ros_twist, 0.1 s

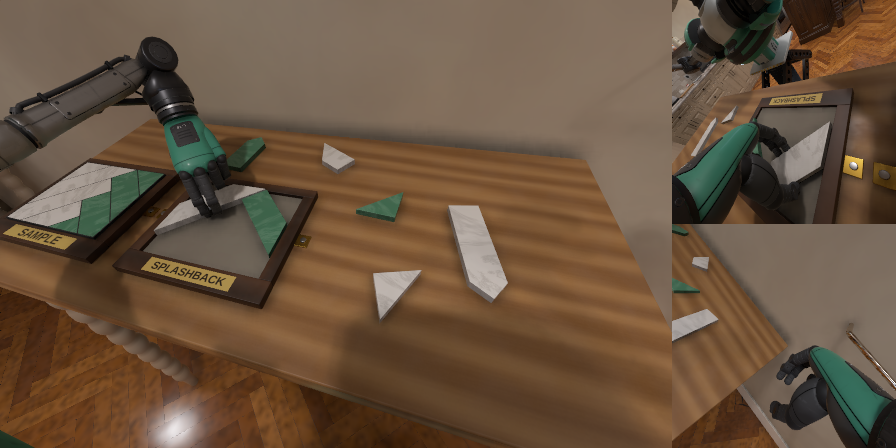R 499 -335 175, 0 0 -100, 94 35 0, 32, tips 15 24 124, 24 70 126, 6 71 126, -10 40 66, -22 39 60. L 472 376 25, -1 0 -100, 69 72 -1, 43, tips 15 -17 124, 24 -75 125, 6 -76 125, -10 -43 56, -22 -42 51. Base. Head 17 34. Camera 180 26 351, 64 24 -73, 29 -96 -6

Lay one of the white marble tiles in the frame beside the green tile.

right_twist: {linear: {x: 0.000, y: 0.000, z: 0.000}, angular: {x: 0.00, y: 0.00, z: 0.00}}
right_gripper: {position: 0.032}
right_thumb: {thumb_x: 0.000, thumb_y: 0.000, thumb_z: 0.000}
right_index: {index_x: 0.000, index_y: 0.000, index_z: 0.000}
right_middle: {middle_x: 0.000, middle_y: 0.000, middle_z: 0.000}
right_ring: {ring_x: 0.000, ring_y: 0.000, ring_z: 0.000}
right_little: {little_x: 0.000, little_y: 0.000, little_z: 0.000}
left_twist: {linear: {x: 0.000, y: 0.000, z: 0.000}, angular: {x: 0.00, y: 0.00, z: 0.00}}
left_gripper: {position: 0.028}
left_thumb: {thumb_x: 0.000, thumb_y: 0.000, thumb_z: 0.000}
left_index: {index_x: 0.000, index_y: 0.000, index_z: 0.000}
left_middle: {middle_x: 0.000, middle_y: 0.000, middle_z: 0.000}
left_ring: {ring_x: 0.000, ring_y: 0.000, ring_z: 0.000}
left_little: {little_x: 0.000, little_y: 0.000, little_z: 0.000}
cmd_vel: {linear: {x: 0.000, y: 0.000}, angular: {z: 0.00}}
head: {pan: 0.00, tilt: 0.00}
